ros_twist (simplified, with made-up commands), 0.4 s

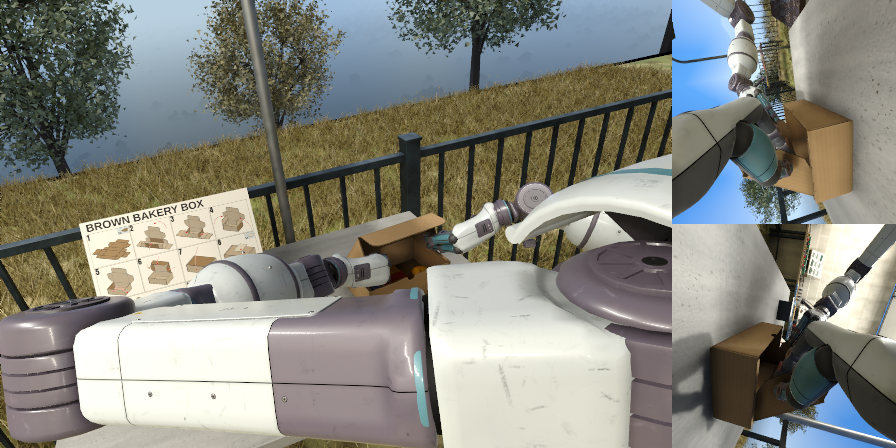R 713 -86 126, 82 39 -43, -40 91 6, 0, tips 20 37 152, 31 59 154, 6 56 152. L 711 100 124, 82 -38 -43, 40 92 -4, 1, tips 18 -35 152, 29 -58 153, 6 -56 152. Base. Camera -52 454 722, 82 -30 -49, -40 -91 -10

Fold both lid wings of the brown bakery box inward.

right_twist: {linear: {x: -0.008, y: 0.000, z: -0.018}, angular: {x: 0.01, y: -0.06, z: 0.03}}
right_gripper: {position: 0.000}
right_thumb: {thumb_x: 0.004, thumb_y: 0.001, thumb_z: 0.001}
right_index: {index_x: 0.000, index_y: 0.000, index_z: 0.000}
right_middle: {middle_x: 0.000, middle_y: 0.000, middle_z: 0.000}
left_twist: {linear: {x: -0.006, y: 0.001, z: -0.016}, angular: {x: 0.00, y: -0.06, z: 0.00}}
left_gripper: {position: 0.000}
left_thumb: {thumb_x: 0.003, thumb_y: 0.000, thumb_z: -0.002}
left_index: {index_x: 0.000, index_y: 0.000, index_z: 0.000}
left_middle: {middle_x: 0.000, middle_y: 0.000, middle_z: 0.000}
cmd_vel: {linear: {x: 0.000, y: 0.000}, angular: {z: 0.000}}
